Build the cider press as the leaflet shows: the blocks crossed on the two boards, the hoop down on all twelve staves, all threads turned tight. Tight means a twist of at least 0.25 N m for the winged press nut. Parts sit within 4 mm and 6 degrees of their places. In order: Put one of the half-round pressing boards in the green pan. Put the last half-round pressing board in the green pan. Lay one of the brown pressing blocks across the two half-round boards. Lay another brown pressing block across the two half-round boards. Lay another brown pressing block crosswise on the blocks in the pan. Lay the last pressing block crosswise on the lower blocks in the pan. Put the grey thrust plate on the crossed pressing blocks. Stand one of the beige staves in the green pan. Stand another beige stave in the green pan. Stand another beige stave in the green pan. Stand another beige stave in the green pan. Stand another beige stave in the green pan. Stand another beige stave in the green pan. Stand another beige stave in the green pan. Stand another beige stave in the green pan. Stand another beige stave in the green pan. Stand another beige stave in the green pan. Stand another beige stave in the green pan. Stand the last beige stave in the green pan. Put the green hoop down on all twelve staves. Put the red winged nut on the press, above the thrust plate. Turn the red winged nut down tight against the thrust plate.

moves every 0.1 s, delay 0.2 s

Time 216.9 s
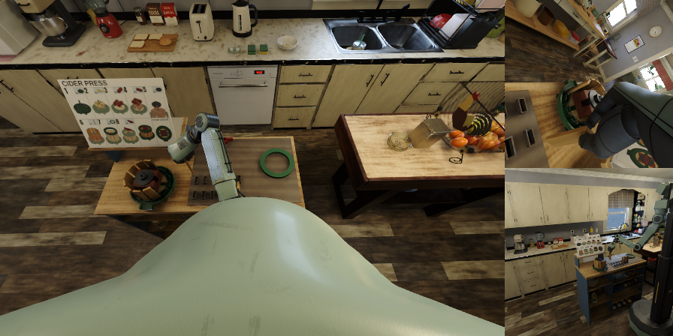C560 R420684367476594524417493444000t519543648i522566650m508554576r486551567e484650295

R452493504500486501500
R458496504500488501500
R465500504500490500500
R470504503500492500500
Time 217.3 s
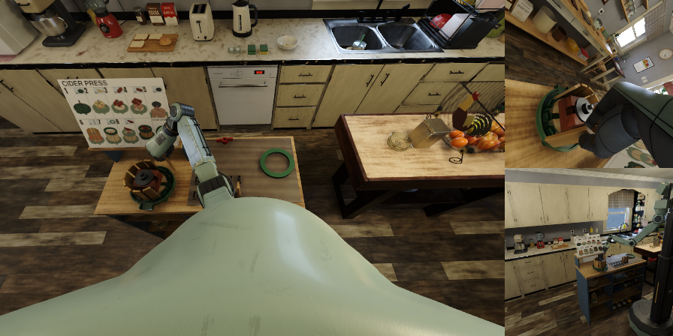C560 R397681368471594518432492428000t519543648i522566650m508554576r486551567e470638307

R480512502501495501500
R492519501501497501500
R498514500
hold
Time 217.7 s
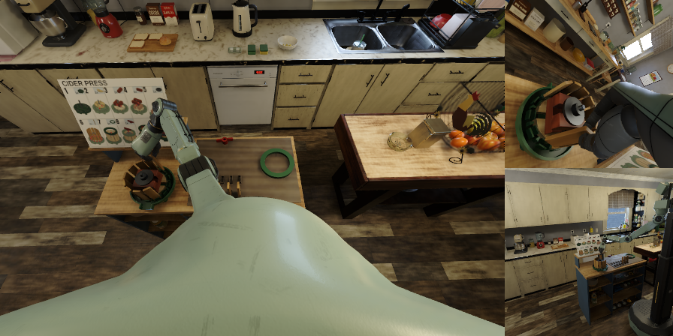C560 R384683369469594514441492420000t519543648i522566650m508554576r486551567e460625315

hold
R501500500
R501500500500501500500
R500502500
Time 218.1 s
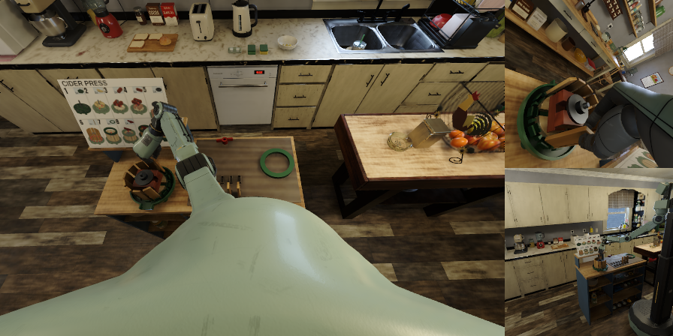C560 R383687369468594514442492419000t519543648i522566650m508554576r486551567e459624316

R500504499499502501500
R500510499
R501516499
R500519499
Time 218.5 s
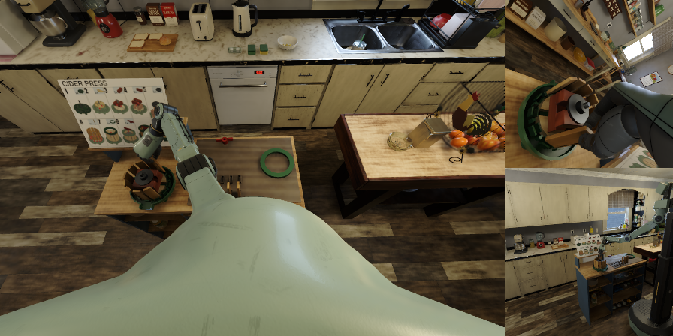C560 R383688369468594514441491420000t519543648i522566650m508554576r486551567e460624316

R500518500
R500510500
hold
hold
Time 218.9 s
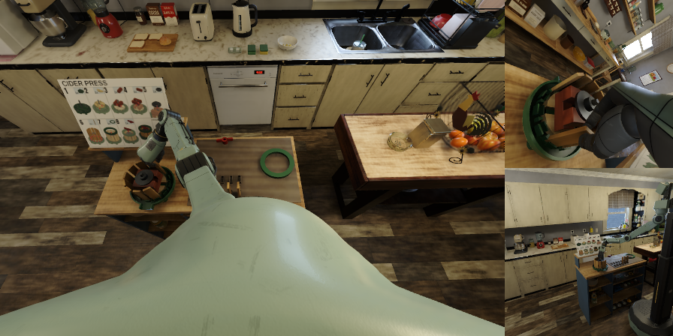C560 R383695369467594513440491420000t519543648i522566650m508554576r486551567e459622317

R500501500
hold
Rt503510497
Rt502508498i501492497
